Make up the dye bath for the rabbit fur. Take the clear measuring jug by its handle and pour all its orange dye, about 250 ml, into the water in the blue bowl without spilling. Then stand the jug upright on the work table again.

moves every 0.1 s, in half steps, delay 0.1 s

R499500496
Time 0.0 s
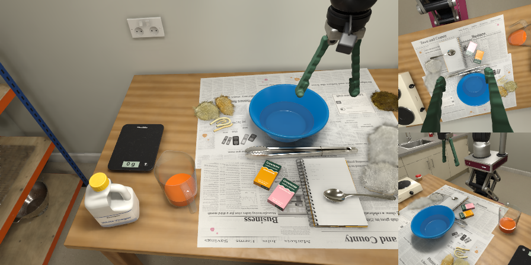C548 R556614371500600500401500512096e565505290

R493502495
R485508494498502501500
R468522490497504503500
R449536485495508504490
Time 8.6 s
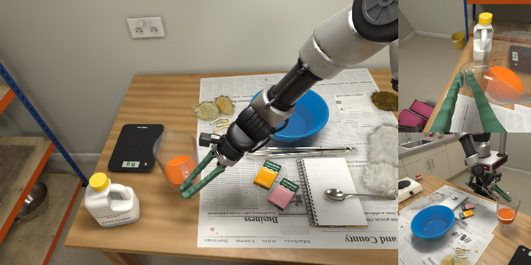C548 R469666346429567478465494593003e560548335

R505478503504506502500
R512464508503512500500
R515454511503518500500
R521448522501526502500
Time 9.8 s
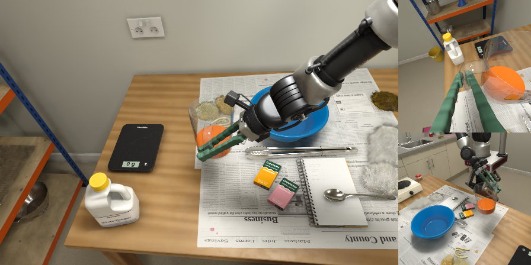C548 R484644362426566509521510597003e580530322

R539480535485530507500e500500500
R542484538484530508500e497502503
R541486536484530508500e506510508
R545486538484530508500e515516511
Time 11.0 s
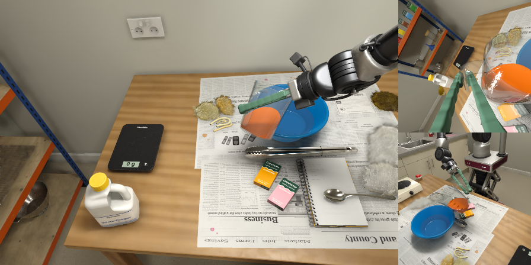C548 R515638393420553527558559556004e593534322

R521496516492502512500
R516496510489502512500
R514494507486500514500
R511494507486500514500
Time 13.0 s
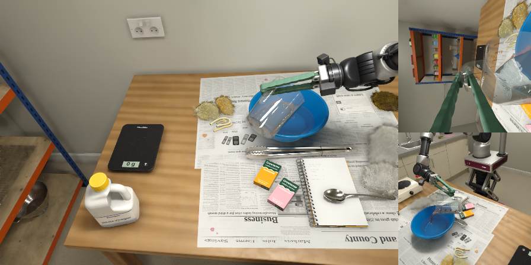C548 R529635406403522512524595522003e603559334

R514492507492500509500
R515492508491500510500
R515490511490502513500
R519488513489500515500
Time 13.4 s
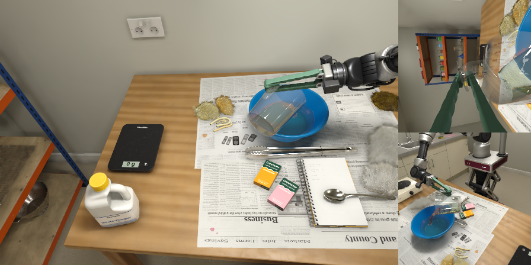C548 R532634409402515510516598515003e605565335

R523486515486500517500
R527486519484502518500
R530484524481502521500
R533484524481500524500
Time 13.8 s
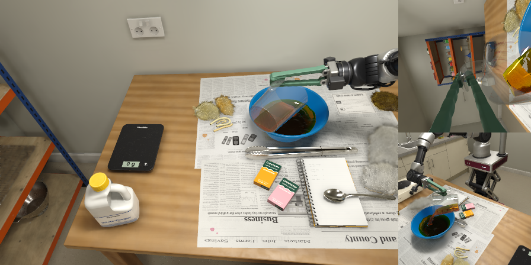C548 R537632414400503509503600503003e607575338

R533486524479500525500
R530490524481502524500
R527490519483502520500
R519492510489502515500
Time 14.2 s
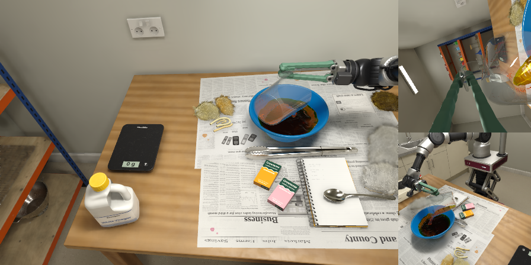C548 R545630421401487510486598487003e607590339

R511494504494502508500
R504494499497500505500
hold
R496498493498502501500
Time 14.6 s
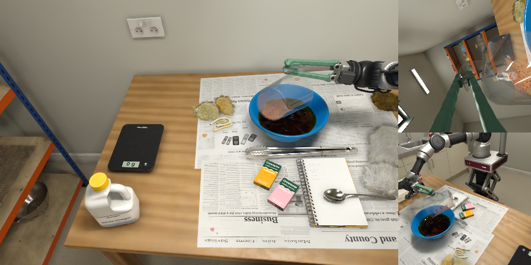C548 R547629423402482510480597483003e607595340

R498496491
R498494491500500500500
hold
hold
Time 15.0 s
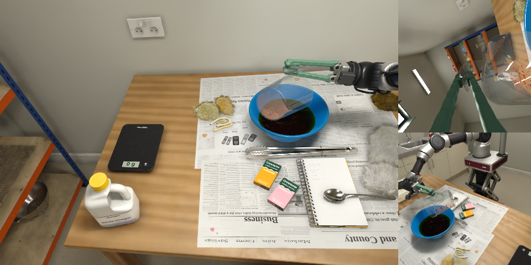C548 R547629423402482511480596482003e607594340

hold
hold
R498496494503500497500
R495498494506500492500
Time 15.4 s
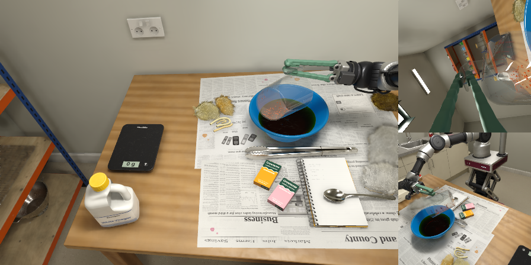C548 R547629423402482511480597483003e607594340

R488496489514500483500
R485494482522498474500
R478494474530494467500
R472496469535492463500
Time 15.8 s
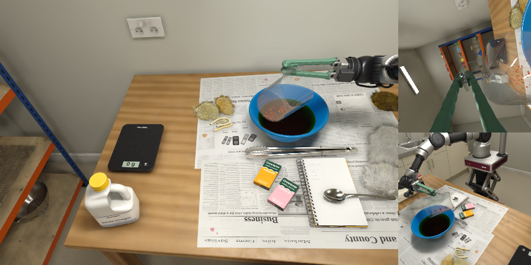C548 R545630421400496508496600496003e606583339

R465496464537488464500
R461496459537484464500
R457500455536482465500
R453502450538480468500
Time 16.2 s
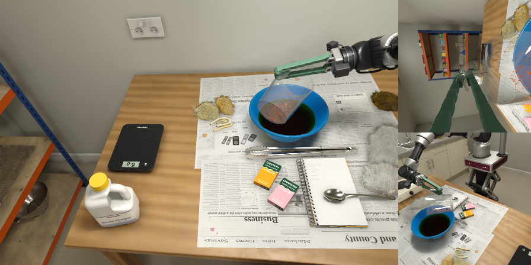C548 R537630414402522501521594525003e600564337

R448502444540476470500
R443504441538474471500
R439506439539472475500
R436508436539470478500
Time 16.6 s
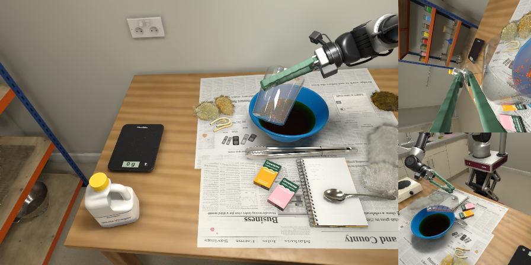C548 R525632402410544495533576556003e591548332

R434510433539470481500
R429512427540468482500
R426516426540466485500
R425522425539464488500
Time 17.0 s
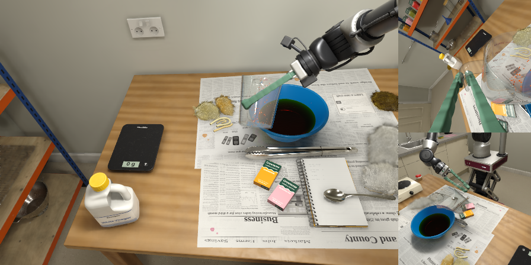C548 R510635387419558490525550583003e582537327

R420528423539462494500
R419530422539464496500
R419538419537462498500
R419546419537462501500
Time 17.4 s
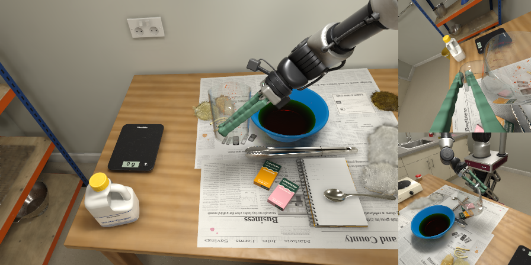C548 R493642370425565487501521598003e575535326

R420558423532462504500
R428564429528466505500
R436572436519470505500
R446578444513476503500
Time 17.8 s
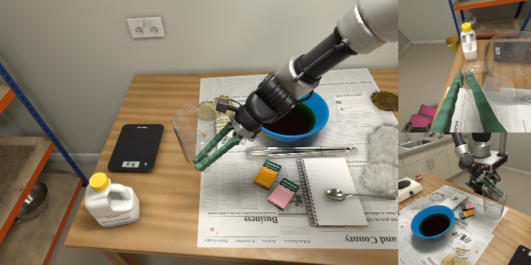C548 R476656354428567481473499596003e570546334

R456590453507482502500
R468596464504488502500
R481586477
R490568488
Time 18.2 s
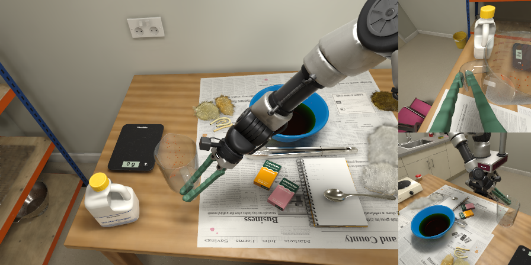C548 R468676345430566474461495592003e565565342

R498544494
R502528496
R500512497
hold
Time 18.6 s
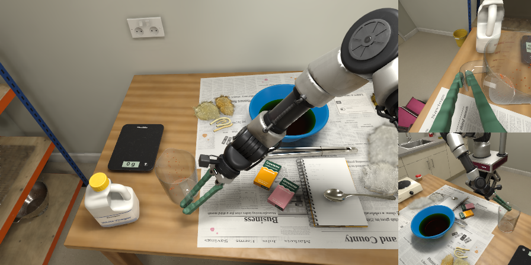C548 R467686344430566474461494592003e565572344

hold
hold
R500498497500500500525
hold
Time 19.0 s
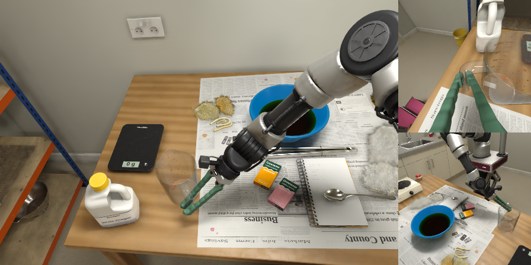C548 R467686344430567474461494592003e564571344

hold
hold
R503496497
R514490498
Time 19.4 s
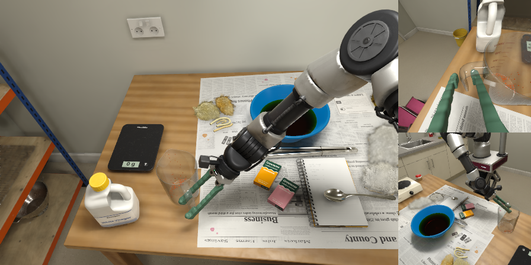C548 R467686345430567474461494592031e565571344

R528476503503498500500
R545456510
R555438516500500500500e531452484
R562424519
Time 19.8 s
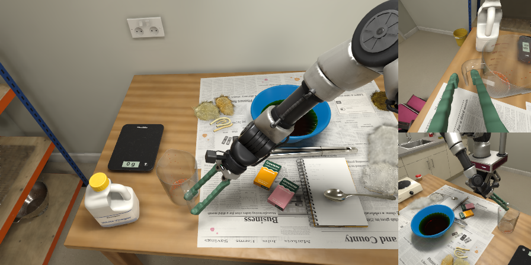C548 R474678347430567475461493592031e571562341

R562420519500500500529
R552422516
R540434511498498501534
R528452508
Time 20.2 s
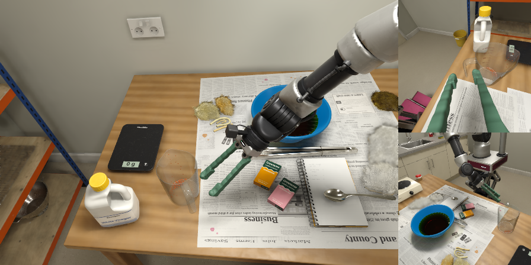C548 R487662351430567475461493592063e578546334

R514472504
R503488500
R499496498500500500500
hold
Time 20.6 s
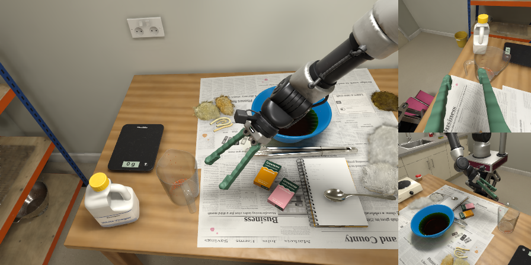C548 R490657352430567474460494592066e579543332

hold
R499498496
hold
hold
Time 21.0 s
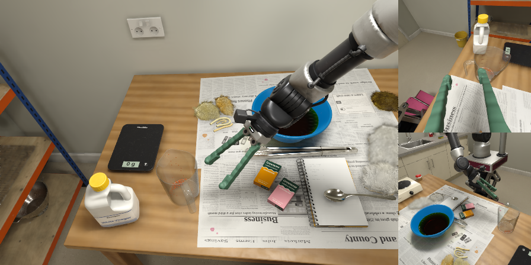C548 R490657352430567474460494592066e579543332

hold
hold
hold
hold
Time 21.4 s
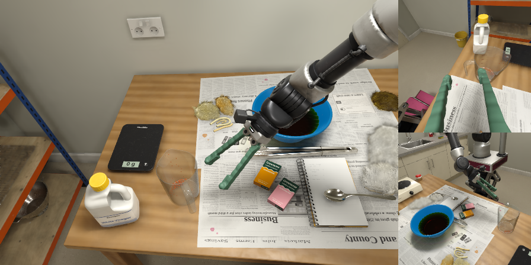C548 R490657352430567475460494592066e579543332

hold
hold
hold
hold
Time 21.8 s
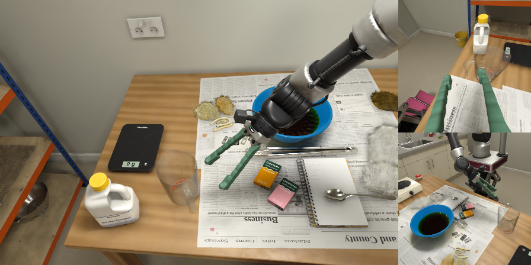C548 R490657352430567475460494592066e579543332

hold
hold
hold
hold
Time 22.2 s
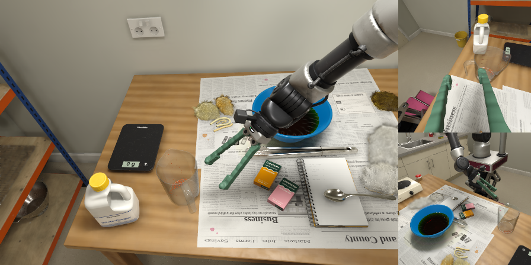C548 R490657352430567475460494592066e579543332

done
